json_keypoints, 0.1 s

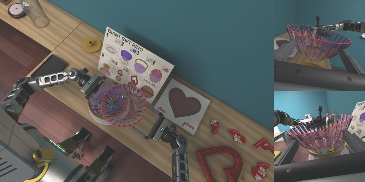R 400 -192 1014, -2 100 8, 100 2 -1, 110. L 396 -3 1016, 2 -100 8, -100 -2 0, 110. Base. Camera 242 -219 1741, 33 15 -93, 56 -83 6
{"right": {"points": [402.5, -311.2, 1004.3, 335.4, -192.8, 1014.6, 465.4, -190.5, 1013.7]}, "left": {"points": [393.4, 116.8, 1007.0, 330.7, -4.0, 1016.3, 460.7, -1.6, 1016.0]}, "base": [0.0, 0.0, 0.000]}

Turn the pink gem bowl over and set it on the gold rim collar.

{"right": {"points": [403.1, -281.1, 999.4, 336.6, -165.6, 1028.5, 466.5, -163.8, 1028.3]}, "left": {"points": [394.2, 136.3, 1001.8, 331.4, 18.6, 1030.6, 461.4, 21.1, 1030.7]}}
